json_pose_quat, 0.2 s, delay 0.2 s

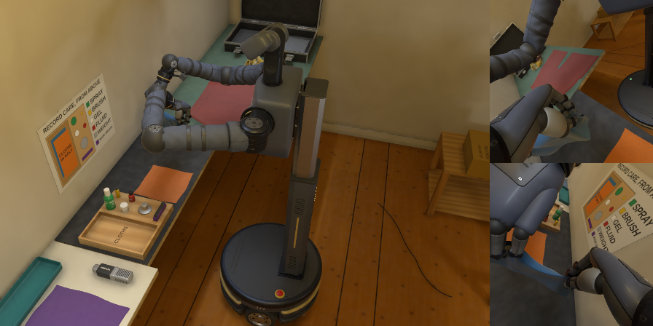R 567 -85 234, 0 1 -100, 46 89 1, 0, tips 16 40 126, 23 53 126, 4 53 127, -13 47 122, -28 49 109. L 428 -21 234, 1 0 -100, 46 89 0, 0, tips 14 -44 121, 21 -57 125, 4 -57 124, -13 -53 122, -28 -55 109. Base. Camera -189 1435 1343, 17 -74 -65, -97 -24 1
{"right": {"position": [0.567, -0.085, 0.234], "rotation": [0.001, -0.234, -0.972, -0.004], "gripper": 0.000, "thumb": [0.016, 0.040, 0.126], "index": [0.023, 0.053, 0.126], "middle": [0.004, 0.053, 0.127], "ring": [-0.013, 0.047, 0.122], "little": [-0.028, 0.049, 0.109]}, "left": {"position": [0.428, -0.021, 0.234], "rotation": [0.003, 0.237, 0.972, -0.002], "gripper": 0.000, "thumb": [0.014, -0.044, 0.121], "index": [0.021, -0.057, 0.125], "middle": [0.004, -0.057, 0.124], "ring": [-0.013, -0.053, 0.122], "little": [-0.028, -0.055, 0.109]}, "base": [0.000, 0.000, 0.000]}

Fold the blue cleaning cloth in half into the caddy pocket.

{"right": {"position": [0.567, -0.086, 0.234], "thumb": [0.017, 0.066, 0.117], "index": [0.020, 0.039, 0.121], "middle": [0.004, 0.046, 0.123]}, "left": {"thumb": [0.017, -0.052, 0.119], "index": [0.020, -0.049, 0.122], "middle": [0.004, -0.055, 0.123], "little": [-0.028, -0.054, 0.109]}, "base": [-0.001, 0.000, 0.005]}
